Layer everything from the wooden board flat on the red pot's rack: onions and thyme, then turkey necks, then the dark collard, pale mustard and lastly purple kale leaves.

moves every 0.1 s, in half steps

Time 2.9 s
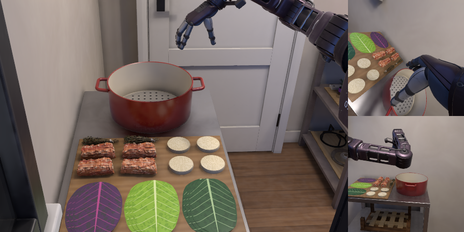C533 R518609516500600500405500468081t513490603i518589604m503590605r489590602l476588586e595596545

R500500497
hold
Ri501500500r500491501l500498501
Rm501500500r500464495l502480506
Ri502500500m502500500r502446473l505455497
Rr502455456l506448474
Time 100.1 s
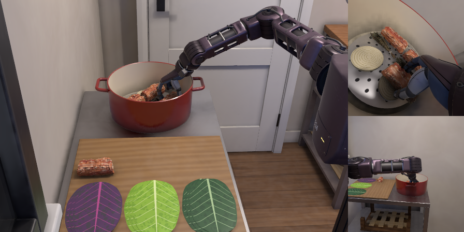C533 R499677552505599487413510549059t513503605i520574605m506575606r491534552l482533547e581608558

Rr500500502l501499503
Rt500501500
Rr500500502l500500501
Rr500500502l500500501
R500494497
R500468497499502501500
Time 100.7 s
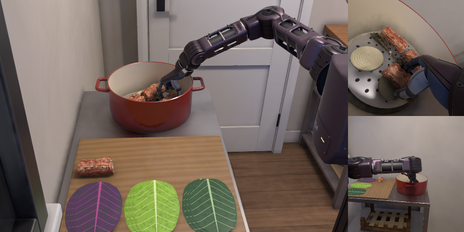C533 R499676552505599487413510549058t513504605i520574605m506575606r492534555l482532550e581608558

R498438493497504503500r500500501
R494410483499510504500
R485394469497514506500t500494500i500506500m500506500
R471398449497518509500
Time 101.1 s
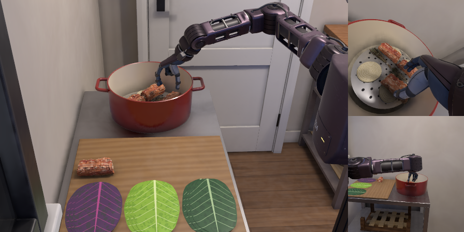C533 R498661549501599486416509554060t513503605i520575605m506576606r492534555l482532550e583604558

R461414430496520510500
R451438412496522510500
R443460403496524510500
R440480397496524510500e416472452
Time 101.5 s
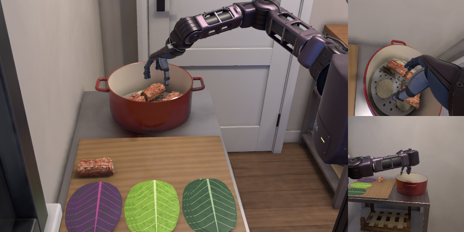C533 R487647531491598484426504567069t513498605i520580605m506580606r492534555l482532550e572599553

R440490394496524510500e413476443
R441496393496524510500e413480435
R440498392496522510500e414478425
R439498393495522511500e418476415
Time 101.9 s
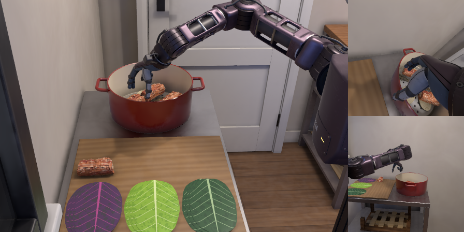C533 R474646510482597483437502578070t513498605i520580605m506580606r492534555l482532550e555594540

R440500394495522511500e423472403
R443500394496524510500e429478395
R443496394498524511500e434488389
R441502393498522511500e440498380
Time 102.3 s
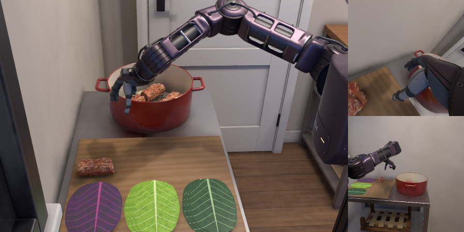C533 R462646490473595484450500587070t513498605i520580605m506580606r492534555l482532550e540590520

R440510394496522513500e447512376
R443526397496524513500e454536374
R449542405496522510500e462558377
R458570422496520510500e472576389
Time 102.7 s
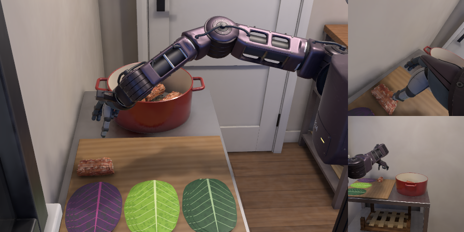C533 R452651472465593486463500593070t513498605i520580605m506580606r492534555l482532550e531596494

R470586442497516509500e486586410
R485582469499512507500e494576442
R495566487
R501536499500504503500
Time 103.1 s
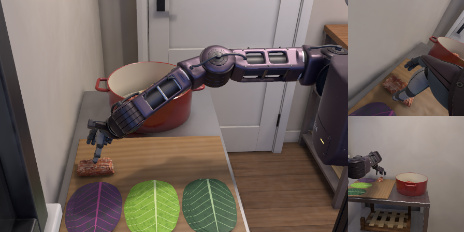C533 R447668464460591488471500596070t513498605i520580605m506580606r492534555l482532550e529610481

R503514500
hold
hold
R504522498
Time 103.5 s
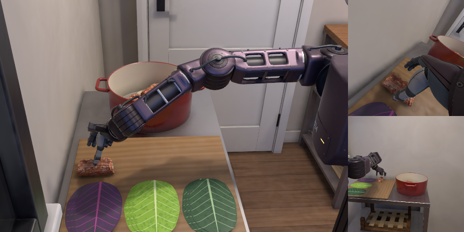C533 R447669465459591488472500596070t513498605i520580605m506580606r492534555l482532550e529612480

R504546498500502500500e503540491
R504558498e505554491
R504548498e504550493
R503530500
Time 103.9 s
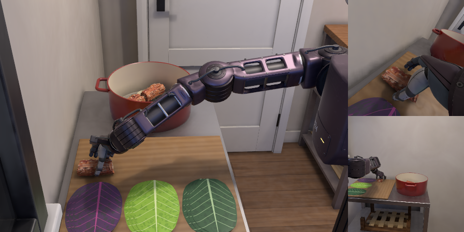C533 R448679464459591489473500596070t513498605i520580605m506580606r492534555l482532550e529620479

hold
hold
Rt500506500i500494500m500495500
Rt500512500i500488500m500489500
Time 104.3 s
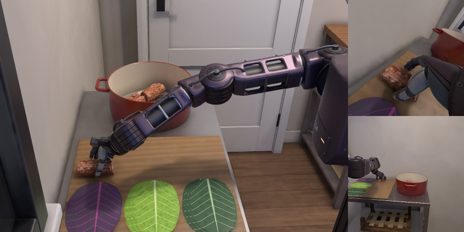C533 R448679465459591489473500596068t513499605i520579605m506580606r492534555l482532550e530622478

Rt500512500i500488500m500489500
Rt500511500i500488500m500488500
Rt500498500i500490500m500488500
Rt500503500i499500500m499500499
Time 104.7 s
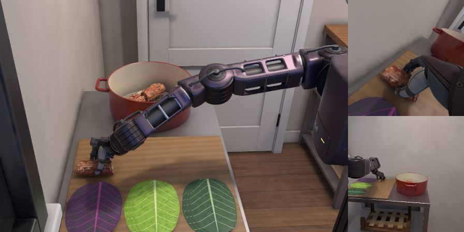C533 R448679465459591489473500596046t513506605i521565606m506564606r492534555l482532550e530622478

Rt500509500i499499500m499502499r500500498l500501498
Rt500512499l501500498
Rt500512499i500496499m500497499
Rt499509499i500494499r500500498l501500498
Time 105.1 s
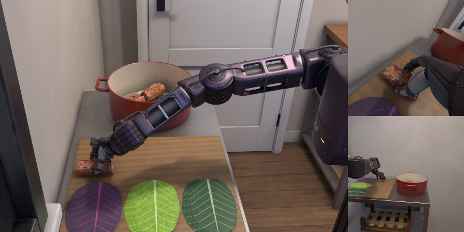C533 R448679465459591489473500596044t513511605i520568605m505567605r492534553l483533548e530622478

Ri500492499m500495499r500500498
Rr500500498l500500498
Rt500508499r500500498l500500498
Rr500500498
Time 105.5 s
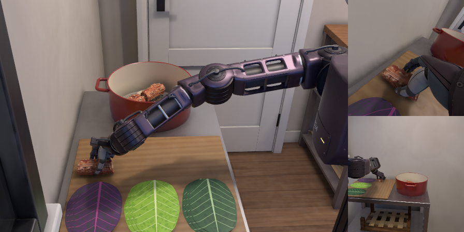C533 R448680465459591489473500596043t512511604i521567605m505566605r492534550l482533546e530622479

R501484499500498500500
R503458500500496500500m500497500r500501498l500501498
R507428512500492500500
R518406528500486500500
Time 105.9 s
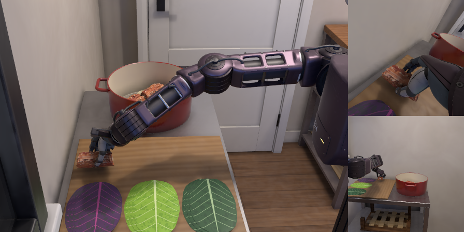C533 R449671466460591487469500595043t512510604i520567605m505566605r492535548l482534544e529616483

R527400550500480500500t502509499r500501499l500501499e511412611
R536410570500476500500e524406618
R544430585500474500500e536420622
R548444592499472499500e551440627
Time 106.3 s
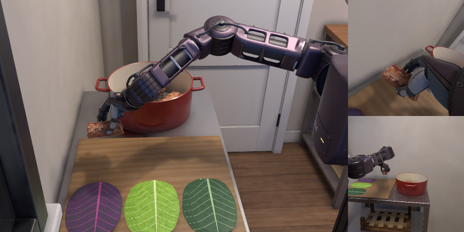C533 R456654480462590481454500589043t513510604i520567605m505566605r492535548l482535543e533599506

R551456597499472499500e559458621
R553464599501472499500e570480621
R554470600501472499500e579494615
R551470600500472500500e587498606
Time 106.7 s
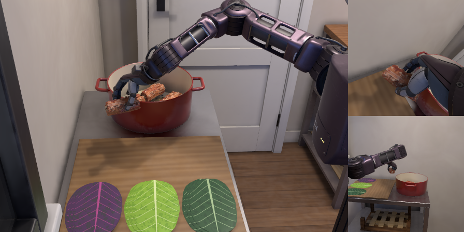C533 R466648500467591474438500578043t513510604i521567605m505566605r492535548l482535543e546594531

R550472602500472500500
R551478600500472500500
R553490599500472500500
R553506602500470500500
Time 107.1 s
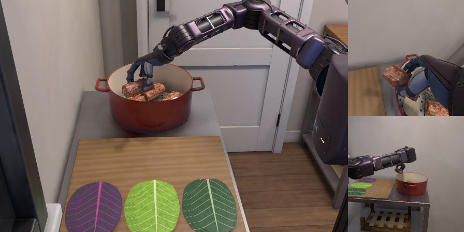C533 R476645520472590467424500565043t513510604i521567605m505566605r492535548l482535543e564596548

R545534586501472499500e574530547
R533568564501476499500t503509499r499501499e545532528
R518596536500482500500e517536514
R508608515500488500500e497538503
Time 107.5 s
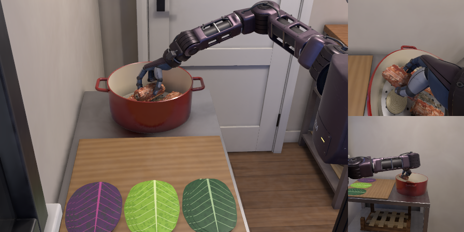C533 R481656532477590464415500553043t514510604i521567605m505566605r491536547l482535543e574602555

R503600503500492500500e484536496
R503580497500494500500e481528494
R503558497t500509499
R503538497
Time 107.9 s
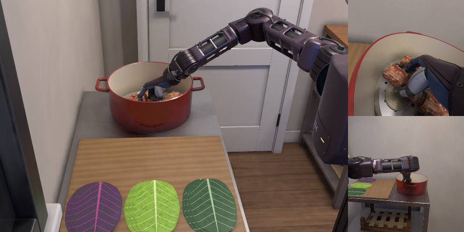C533 R482673532479590463413500549043t514510604i521567605m505565605r491536547l482535543e571608554

R501522496t500505500i499497500m500499500
Rt501500500i500501500m500499500
R501500499t501498500i500502500m500502500
Rt501496500i500504500m500505500
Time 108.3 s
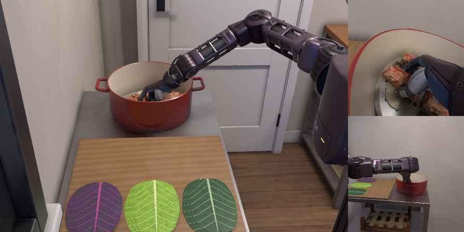C533 R482676532479590463413500549047t514508604i520568605m505567605r491536547l482535543e571610554

Rt500494500i500507500m500509500r500500501l500500501
Rt499495500i500505500m500507500r500500503l501498502
Rt499498500r500499503l500499504
Rt499500500r500498505l500499503
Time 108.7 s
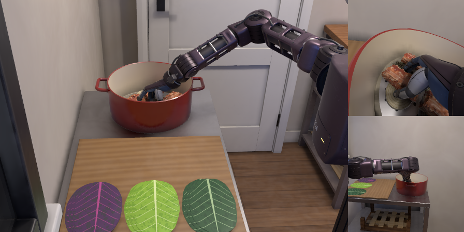C533 R482676532479590463413500549058t514504604i520574605m505574605r491535550l482533545e571610554

Rt499501500r500499503
Rr500500503l500500501
Rr500500502l501500501
Rl501500501
Rr500500502l501500501
R501494499l500500501
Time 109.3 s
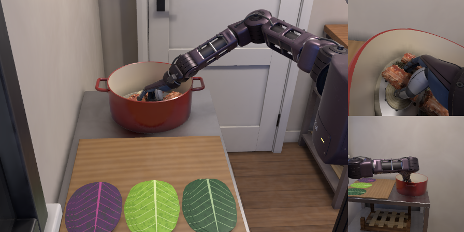C533 R482676532479590463413500549057t513504604i520574605m505574605r491535554l482533548e571610554

R500470497501500499500r500500502l500500501
R500440497503500497500r500499501l500500501
R503408491506500497500l500500501
R508392483506500497500t500501500l501500501
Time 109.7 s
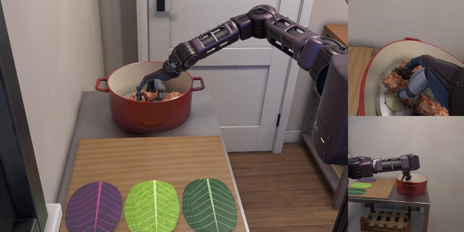C533 R482664531480592465413500550057t513504604i520574605m505574605r491534556l482533549e572606554

R514390464508500494500t500506500i499497500m500497500r500500499e513456501
R522402441510500493500t500502500i500498500r501500500e503452494
R533436415511500491500t500505500i500497500r500500499
R539468400512500490500t500499500i500499500r500500501
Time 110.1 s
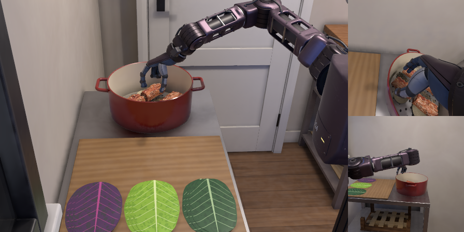C533 R487647519485595471413501550050t513508604i520571605m505572605r492534555l482533549e574597554

R542500391512500490500
R542520388512500490500e451478468
R543534390511500491500e442480459
R542536391511500491500e433480448
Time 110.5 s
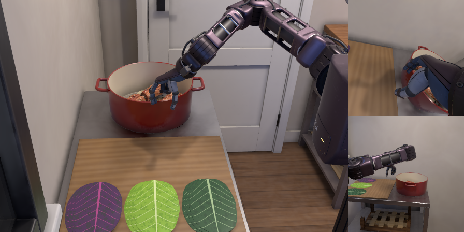C533 R496651498491597479414502550052t513507604i520571605m505571605r492534556l482533550e564593547

R543538393511500491500r500500499
R543538393508500491500e426482427
R542538391508500491500e423464406
R543538393511500491500e424448379
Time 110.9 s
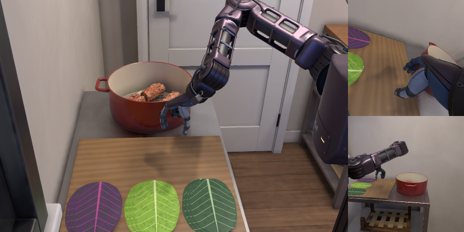C533 R504659478496599486414504551052t513507604i520571605m505571605r492534555l482533550e550588533

R543538393511500491500e431454364
R543538393511502491500e440466356
R542536394510502493500e453480354
R542534400510500493500e466488358
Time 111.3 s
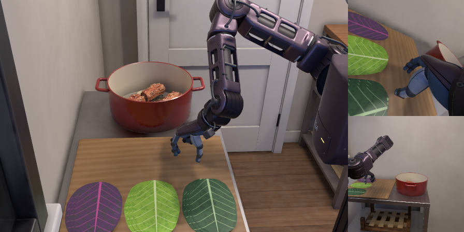C533 R513667457501600494415505552052t513507604i520571605m505571605r492534555l482533550e537581504

R534528417507500493500e479500387
R525520438505500494500
R515512467
R507504487
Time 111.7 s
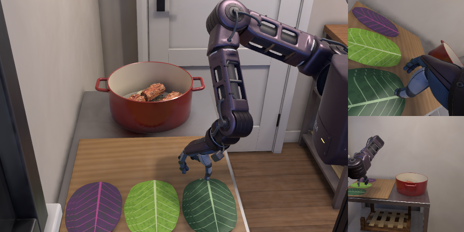C533 R517671447505600497415505552052t513507604i520571605m505571605r492534555l482533550e534582487

hold
hold
R501500499
R501504499
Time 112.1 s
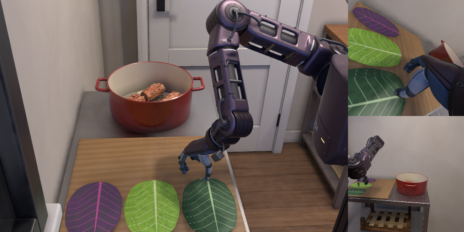C533 R517671447505600497415506552052t513507604i520571605m505571605r492534555l482533550e534582487

R501524499
R499546499
R499556499501502501500
R500550500
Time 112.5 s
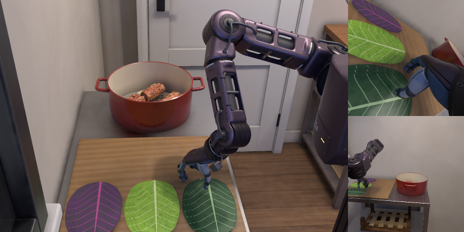C533 R517679447504600497415505552052t513507604i520571605m505571605r492534555l482533550e532588485

R501532499
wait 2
Ri500501500
hold
R503502500
hold
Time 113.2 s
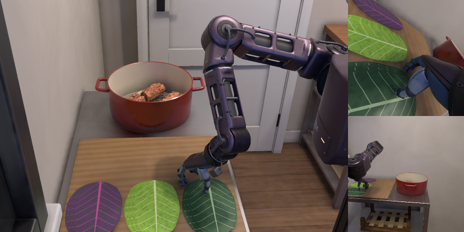C533 R517682447504600498415504552052t513507604i520572605m505572605r492534555l482533550e531591484

Rt500505500i500495500m500495500
R501502499
Rt500505500
Rt500505500i500495500m500495500
Ri500495500m500495500
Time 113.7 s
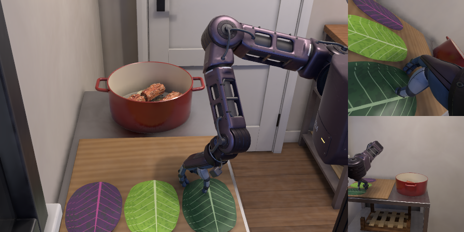C533 R517682447504600497415505553045t513510604i520568605m505566605r492534555l482533550e531591484

Rt500505500i500495500m500495500
Ri500495500m500495500
Rt500505500i500495500m500495500
Rt500505500i500495500m500495500
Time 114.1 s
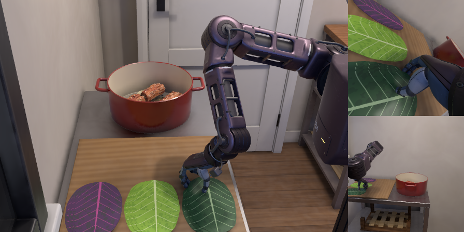C533 R517682447504600497415505552038t513511605i520563605m505561605r492534555l482533550e531591484

Rt500505500i500495500m500495500
Rt500506500i500495500m500495500
R500502500500500500500i500494500m500495500
Rt500507500i500494500m500495500
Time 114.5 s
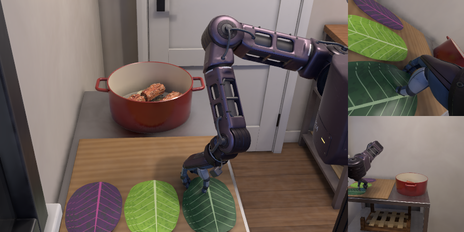C533 R517682447504600497415505552030t512512605i520556606m505554605r492534555l482533550e531591485

Ri500494500m500495500
Rt500505500i500494500m500495500
Rt500503500i500494500m500495500
Ri500494500m500495500
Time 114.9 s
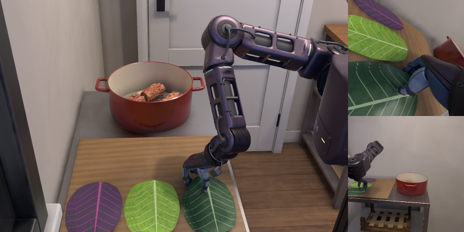C533 R517682446505600497415506552024t512513605i520550606m505549605r492534555l482533550e531591485

Ri500493500m500495500
Rt500503499i500493499m500495500
Ri499493498m500495500
Ri499494498m500494499
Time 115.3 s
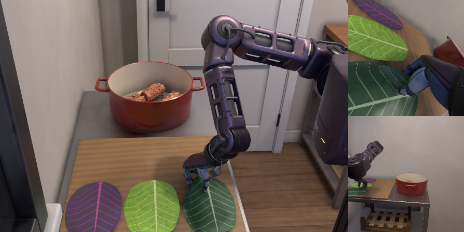C533 R517682447505600497415506552018t512513605i520542606m505544606r492534555l482533550e531591485

Rt500507500i499499500m500499500
Rt501512499i499499500m500499499r500500499
Rt500510500i500499500m500498500r500500501
Rm500497499r500500501
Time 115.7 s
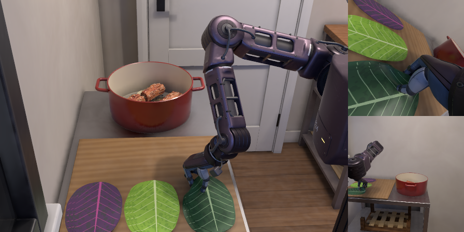C533 R517682447505600497415506552011t512516605i519540605m505541605r492534555l482533550e531591485

Rt501512498i499496498m499495498r500500499l500500499
Rt500508499i500499500m500499500r500500499l500500501
Rt501512498i499498499m500498499l500500499
R500504500t501506500i500502501m500502501r500500501l500500501
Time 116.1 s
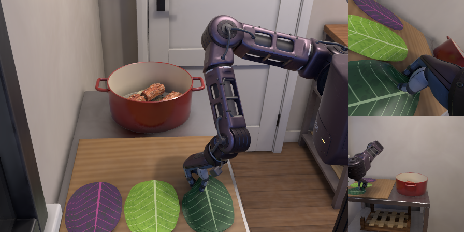C533 R517682447505600497415506552004t512521605i519538604m505537604r492534555l482533549e531591485

Rt501511498i499499500m500498499r500500499l500500499
Rt500504500i501500500m500500501r500500501l500500501
Rt501509498i500499499m500498499r500501500
R499500499500500500500t501514497i499497499m499496498r500501498l500500499
Rt502518495i498495498m499494496r500500497l501500498
